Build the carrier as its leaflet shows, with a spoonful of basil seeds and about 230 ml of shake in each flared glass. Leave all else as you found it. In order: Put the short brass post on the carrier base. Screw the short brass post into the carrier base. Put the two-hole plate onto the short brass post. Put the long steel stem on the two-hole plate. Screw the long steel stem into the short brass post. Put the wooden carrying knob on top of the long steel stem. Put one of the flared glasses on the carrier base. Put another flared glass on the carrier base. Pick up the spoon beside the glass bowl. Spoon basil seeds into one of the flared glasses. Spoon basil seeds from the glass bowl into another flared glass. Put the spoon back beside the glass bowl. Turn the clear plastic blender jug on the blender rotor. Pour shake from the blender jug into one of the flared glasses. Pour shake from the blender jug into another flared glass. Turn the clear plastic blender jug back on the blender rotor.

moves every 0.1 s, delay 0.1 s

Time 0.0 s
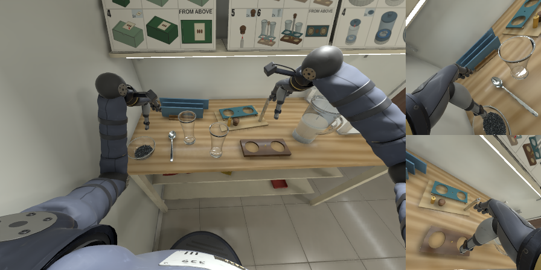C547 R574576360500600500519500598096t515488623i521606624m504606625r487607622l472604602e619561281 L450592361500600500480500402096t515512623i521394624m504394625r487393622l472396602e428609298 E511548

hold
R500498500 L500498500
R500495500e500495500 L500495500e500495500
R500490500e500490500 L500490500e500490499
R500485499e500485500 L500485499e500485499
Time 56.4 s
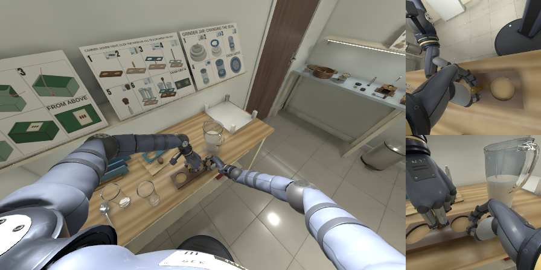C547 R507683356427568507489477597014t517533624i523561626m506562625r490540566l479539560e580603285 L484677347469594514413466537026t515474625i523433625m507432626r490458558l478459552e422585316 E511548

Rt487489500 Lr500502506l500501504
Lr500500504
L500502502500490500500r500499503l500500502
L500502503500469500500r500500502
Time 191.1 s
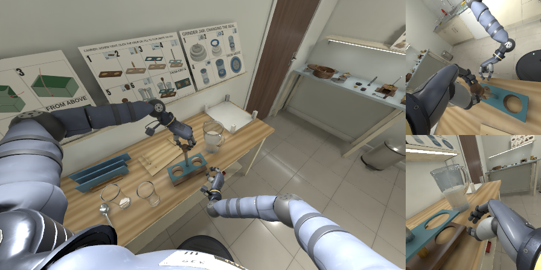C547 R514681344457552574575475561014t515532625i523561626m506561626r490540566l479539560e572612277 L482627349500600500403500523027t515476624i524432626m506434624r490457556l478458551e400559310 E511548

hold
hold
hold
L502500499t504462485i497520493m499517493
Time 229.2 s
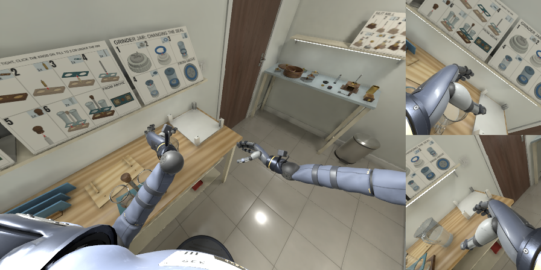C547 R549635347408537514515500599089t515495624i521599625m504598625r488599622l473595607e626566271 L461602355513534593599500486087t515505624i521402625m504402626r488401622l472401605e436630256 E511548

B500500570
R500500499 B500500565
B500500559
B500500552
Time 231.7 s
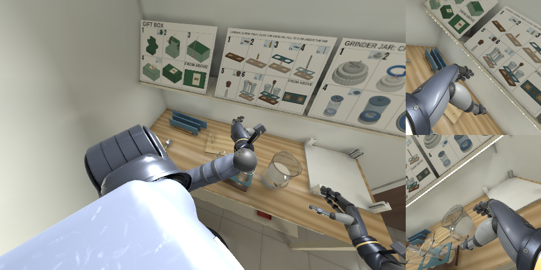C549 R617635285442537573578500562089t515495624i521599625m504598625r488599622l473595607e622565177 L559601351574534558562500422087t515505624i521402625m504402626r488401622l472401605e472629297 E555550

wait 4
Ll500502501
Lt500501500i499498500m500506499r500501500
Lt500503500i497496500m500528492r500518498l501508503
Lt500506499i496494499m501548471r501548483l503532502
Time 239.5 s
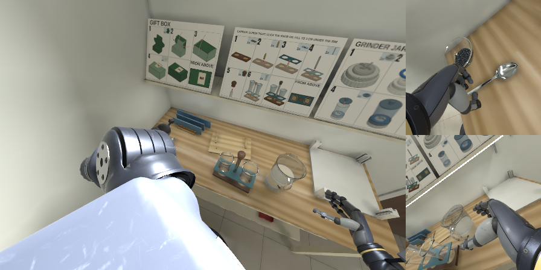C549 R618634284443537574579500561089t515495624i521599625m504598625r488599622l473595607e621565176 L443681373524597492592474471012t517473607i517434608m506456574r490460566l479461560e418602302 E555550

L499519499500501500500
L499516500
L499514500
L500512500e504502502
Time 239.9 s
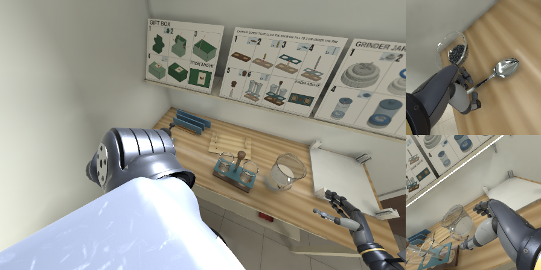C549 R618634284443537574579500561089t515495624i521599625m504598625r488599622l473595607e621565176 L442689373524597491592474469012t517473607i517434608m506456574r490460566l479461560e420605302 E555550

L500509500
L501506499
L501506499t500495500i500503501
hold
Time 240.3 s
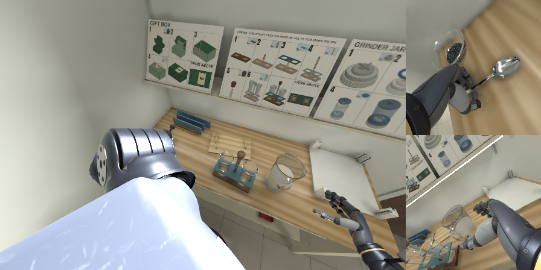C549 R618635284443536574579500561089t515495624i521599625m504598625r488599622l473595607e621566177 L442691374523597492592476469012t517472607i518434607m506456574r490460566l479461560e421605304 E555550

hold
L502506499t500497500i500504501
hold
Li500504501
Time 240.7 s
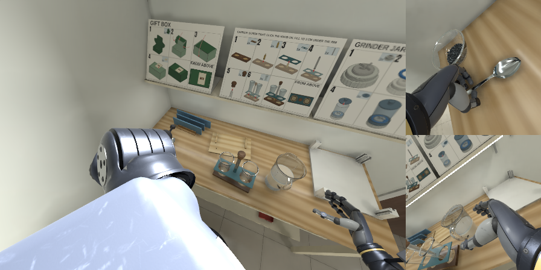C549 R618635284443536574579500561089t515495624i521599625m504598625r488599622l473595607e621565177 L441691374523597493592476469004t517466607i518438607m506456574r490460566l479461560e421605303 E555550

Lt500498500i500504501
Li500504501
Lt500498500i500504500
Lt500503500i500505500
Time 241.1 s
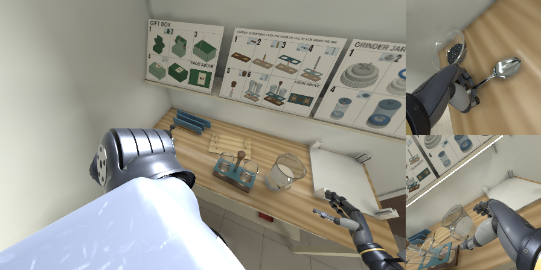C549 R618635284443536574579500561089t515495624i521599625m504598625r488599622l473595607e621565177 L441691374523597493592476469002t517465607i518440608m506456574r490460566l479461560e421605303 E555550

Lt500503500
Li500504500
Li500504501
Li500504501
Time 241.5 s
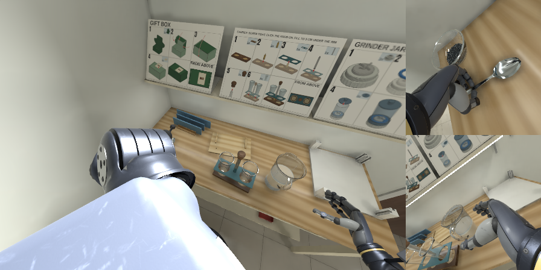C549 R618635284443537574579500561089t515495624i521599625m504598625r488599622l473595607e621565177 L442691374523597493592476469002t517468607i519444608m506456574r490460566l479461560e421605303 E555550

Li500504501
Lt500499499i500500499
Lt501495498i501502498m500500499r500500498l500500498
Li501503498m500500497r500500497l501500497
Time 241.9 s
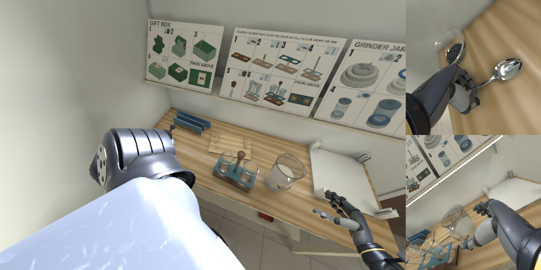C549 R618635284443537574579500561089t515495624i521599625m504598625r488599622l473595607e621565177 L442691374523597492592476469000t518466606i519446606m506456573r490460565l478461559e421605303 E555550

hold
Lt500497499m500500497r500500497l501499497
Lm500500497r500500497
Lm500500497l500500498
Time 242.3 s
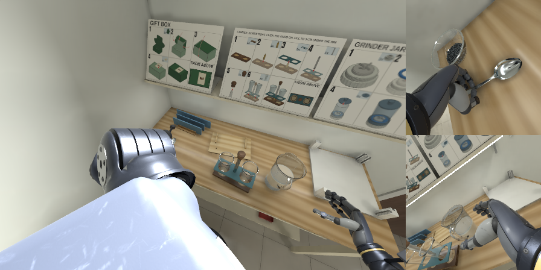C549 R618635284443536574579500561089t515495624i521599625m504598625r488599622l473595607e621565177 L442691374523597492592475469000t518465606i519447606m506456569r490460562l479460556e421605303 E555550

Lm500500497r500500497l500500498
L501504499
L501502499m500500497r500499498l500499498
L501500500
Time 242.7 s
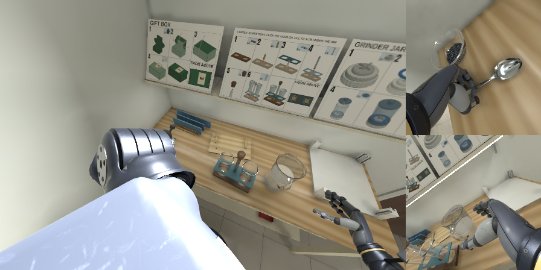C549 R618635284443537574579500561089t515495624i521599625m504598625r488599622l473595607e621565176 L442691373524597492592475469000t518465606i520447607m506456567r491460559l479460554e421605303 E555550

L501498500
L501496500t500496498m500499499r499499499l500499499
hold
R500500500 L499499499i500502500
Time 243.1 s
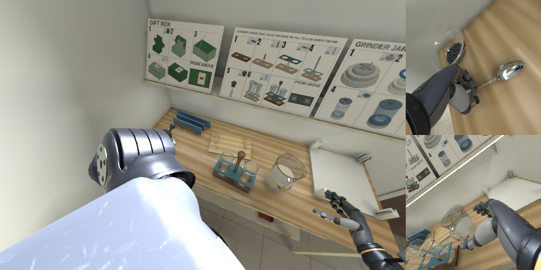C549 R618635284443537574579500561089t515495624i521599625m504598625r488599622l473595607e621565176 L442690373524597492592474469000t517464605i520448607m506455565r490458558l478459552e420605302 E555550

Lr500499499
L500498500i500503499
L500494500
L500491500t501497499
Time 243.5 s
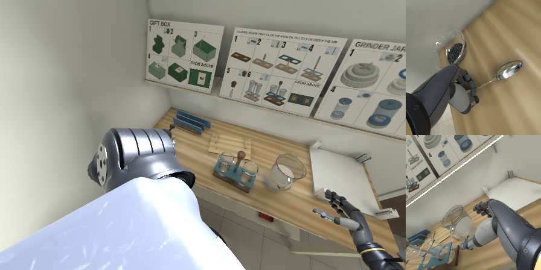C549 R618635284443537574579500561089t515495624i521599625m504598625r488599622l473595607e621565176 L442689373524597492592474469000t517463605i519449607m507455565r490458557l478459552e420604302 E555550

L500491500t501497500i501503499
R500500499 L501493500
hold
Lt500497499i500504498
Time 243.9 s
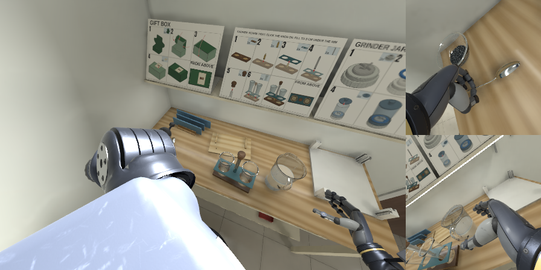C549 R618635284443537574579500561089t515495624i521599625m504598625r488599622l473595607e621565176 L442686373524597492592474469000t518463606i520449608m507455565r490458557l478459552e419603302 E555550

Lt500496499
hold
hold
hold
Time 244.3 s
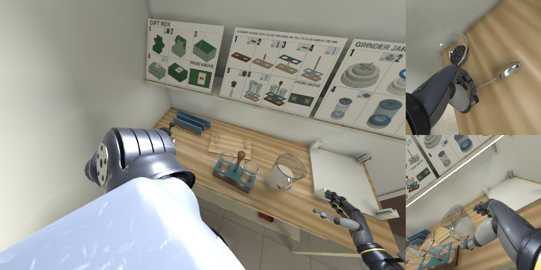C549 R618635284443537574579500561089t515495624i521599625m504598625r488599622l473595607e621565176 L442686373524597492592474469000t517463607i519449608m507455565r490458557l478459552e419603302 E555550

L499500500
hold
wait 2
Lt502491495i502509493m500500501r500500501l500500501
Lt503484490i504516488
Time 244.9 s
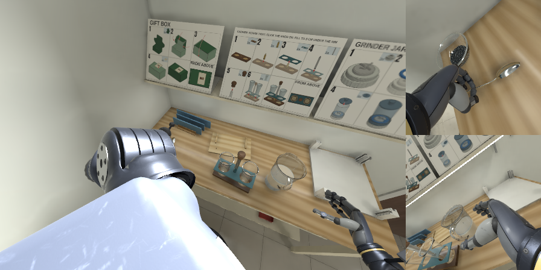C549 R618635284443537574579500561089t515495624i521599625m504598625r488599622l473595607e621565176 L442686373524597492592474469000t517463607i519449608m507455565r490458558l478459552e419603302 E555550

Lt503483489i504516487
L500498500t503482488i504517486r500500499l501500500
L500489500t503481488i504518486m500500499
L500479500i504518485l500500499
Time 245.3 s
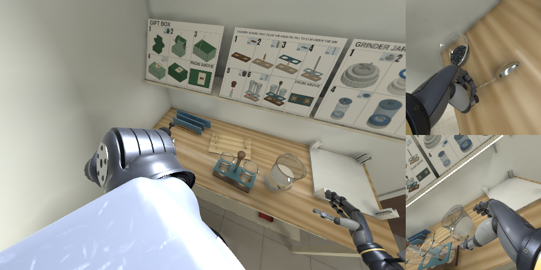C549 R618635284443537574579500561089t515495624i521599625m504598625r488599622l473595607e621565176 L442684373524597492592474470000t517463607i519449608m507455565r490458558l479459553e418603302 E555550

L500474500t503480487l500500499e489488500
L500476499t504479486i505519484m500500499
L500485499
hold
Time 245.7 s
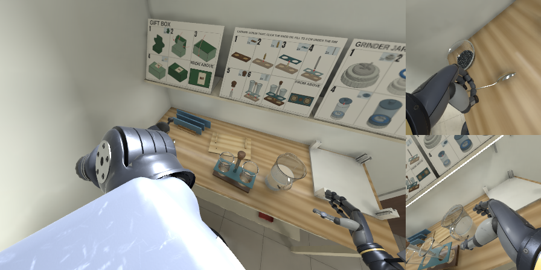C549 R618634284443537574579500561089t515495624i521599625m504598625r488599622l473595607e621565176 L442675373524597492592474469000t517463607i519450608m507455564r490458557l478459552e415599302 E555550

L500499501t504478484i505520482m500500499r500499499
hold
hold
hold
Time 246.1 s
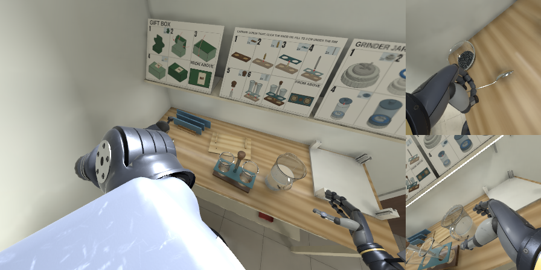C549 R618634284443537574579500561089t515495624i521599625m504598625r488599622l473595607e621565176 L442675373524597492592474469000t517463607i519450608m507455563r490457557l478459552e415599302 E555550

L501501499501501497500
L503502499501501494500
L505503498501500490500t505477483l500500499
L507504498501500486500
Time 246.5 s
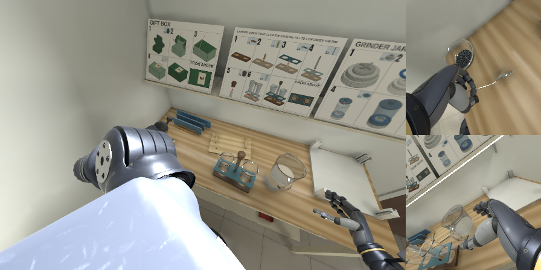C549 R618634284443537574579500561089t515495624i521599625m504598625r488599622l473595607e621565176 L444675373532594492589467468000t517463607i519450608m507455563r490457557l478459552e414599299 E555550

L508505498502501483500
L509506498502501481500
L509506498502501482500
L509506498502500484500t505475482i505519483
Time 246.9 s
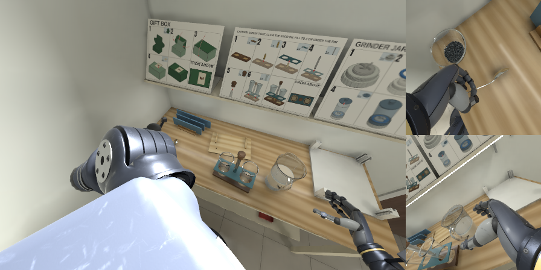C549 R618634284443537574579500561089t515495624i521599625m504598625r488599622l473595607e621565176 L448677372556583494577446466000t518460605i520452606m507455563r490457556l478459551e414602293 E555550

L507508499501500487500t503480487i504515488
L504509500501500491500
L502510500501500495500
L501511499t503482488i504514489l501500501
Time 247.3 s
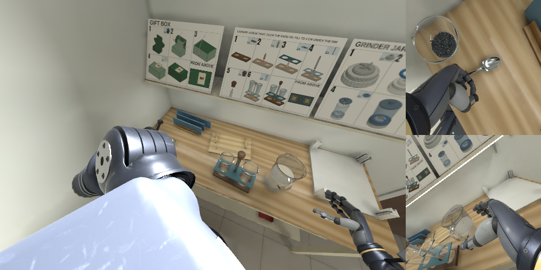C549 R618634284443537574579500561089t515495624i521599625m504598625r488599622l473595607e621565176 L451681372567574495568436465000t518460606i520451607m507455563r490457556l478459551e416604290 E555550

L500512499m500500501
L500513500
L500512500t502486490i503511491m500499498r499499498l500499499
L500511500t501490493i502507494l500499498
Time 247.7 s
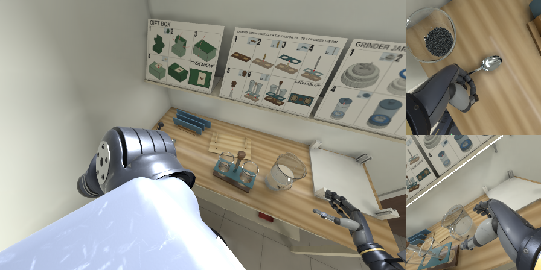C549 R618634284443537574579500561089t515495624i521599625m504598625r488599622l473595607e621565176 L451686372567574495568436465000t518460606i520451607m507455563r490457556l478458551e418606291 E555550

L500508500t501494495i502503496
L500509499t500498498i501499499m500499497r500499498l500499498
Lt500501500i500496501m500500499l500500499
L500506501t500501500m500501503r500501502l500501502
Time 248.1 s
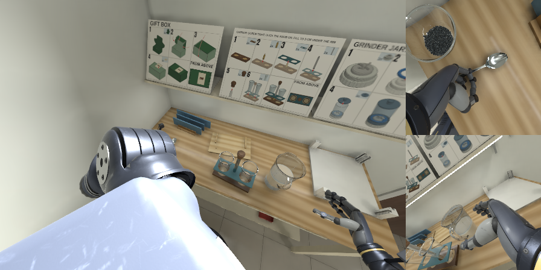C549 R618635284443536574579500561089t515495624i521599625m504598625r488599622l473595607e621565177 L451687373566575497569437464000t517462605i521451606m507454560r490456554l478457549e419607292 E555550

Lm500502505r500502504l501502504
L498508496497500499500m500501506r500502505l501502504
Ll501501503
Lm500500503r500501502
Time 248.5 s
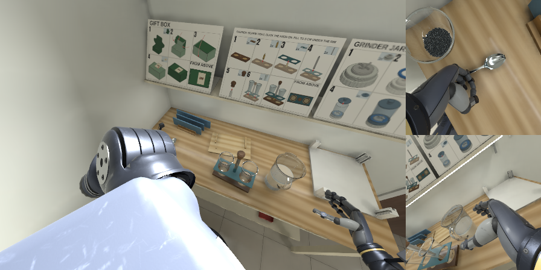C549 R618635284443536574579500561089t515495624i521599625m504598625r488599622l473595607e621565177 L451687373566575497569438464000t517463606i521452606m507456566r490458559l478460553e419607292 E555550

Ll501500501
Lr500500501
hold
Ll500500501
hold
L500506498t500500499i499495502m500500501r500500501
L500503498t500505501i499489503m500501503r500500502l500500502
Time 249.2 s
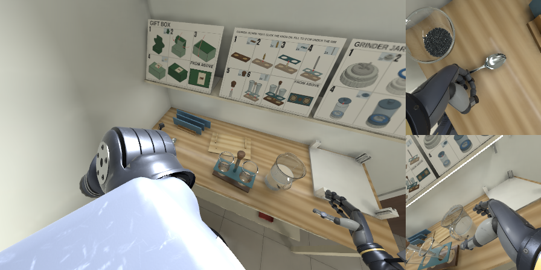C549 R618635284443536574579500561089t515495624i521599625m504598625r488599622l473595607e621565177 L451687373566575496569438464000t517463605i521451606m507456568r490458560l478460555e419607292 E555550

L499498498t500511501i498482503m500501505r500501504e496495501
L498492498498500499500t500512501i498480503m500500506r500501504
L496489500498501503500t500508500i498484501r500501503l500500502
L493489502499503508500t500503500i498493500r500500502
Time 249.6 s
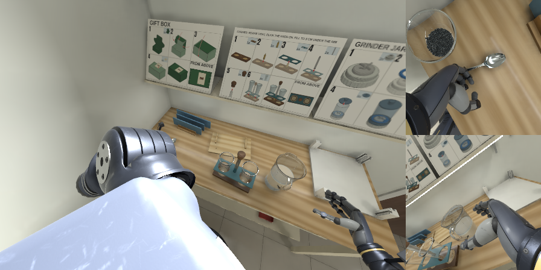C549 R618635284443537574579500561089t515495624i521599625m504598625r488599622l473595607e621565176 L450684372564576494570438465016t517475606i518432609m507456574r490460565l478460557e417604291 E555550

L491492502500504512500t500499500i499500499
L491497502500505515500r500500501
L490499503500505516500i500502500l501501501
L489499503500505516500i500502500
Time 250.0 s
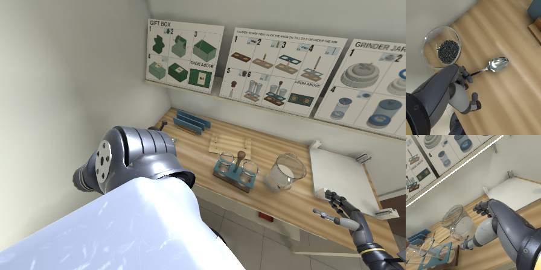C549 R618635284443537574579500561089t515495624i521599625m504598625r488599622l473595607e621565176 L445682373547588491579454460015t517474606i517431608m507456574r490460566l478460558e415601296 E555550

L489499502500505516500
L491499502500504515500
L493499502500503512500t501499500i500501500
L496499501500502507500
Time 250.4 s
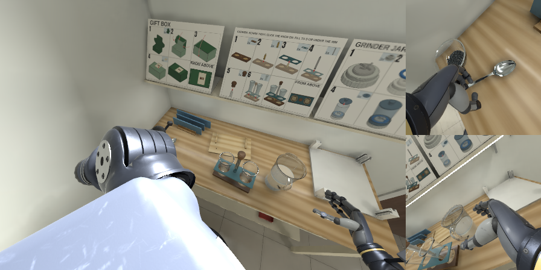C549 R618635284443537574579500561089t515495624i521599625m504598625r488599622l473595607e621565176 L441682373526596488584471455014t517473606i517433608m507456574r490460566l479461559e415600300 E555550

L498500501500501504500t500499500
hold
hold
hold
